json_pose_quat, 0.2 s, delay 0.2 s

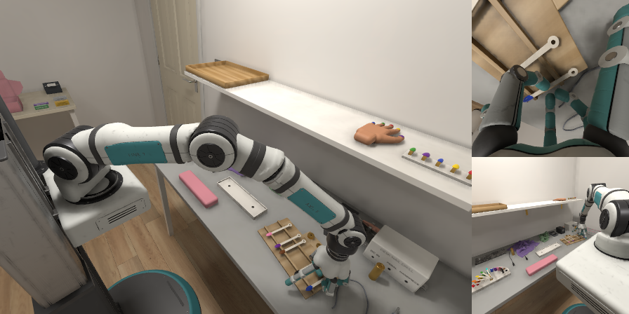R 493 -542 28, 0 0 -100, -28 -96 0, 14, tips 0 -15 133, 113 -36 129, 9 12 132, -9 13 133, -113 -37 129. Base. Camera 17 -599 745, 58 59 -57, 73 -68 4
{"arm": {"position": [0.493, -0.542, 0.028], "rotation": [0.001, 0.990, -0.139, 0.000], "gripper": 0.014, "thumb": [0.000, -0.015, 0.133], "index": [0.113, -0.036, 0.129], "middle": [0.009, 0.012, 0.132], "ring": [-0.009, 0.013, 0.133], "little": [-0.113, -0.037, 0.129]}, "base": [0.000, 0.000, 0.000]}

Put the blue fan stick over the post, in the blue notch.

{"arm": {"position": [0.493, -0.542, 0.020], "rotation": [0.001, 0.990, -0.138, 0.000], "thumb": [0.000, -0.013, 0.132], "middle": [0.008, 0.011, 0.132], "ring": [-0.008, 0.011, 0.133]}}
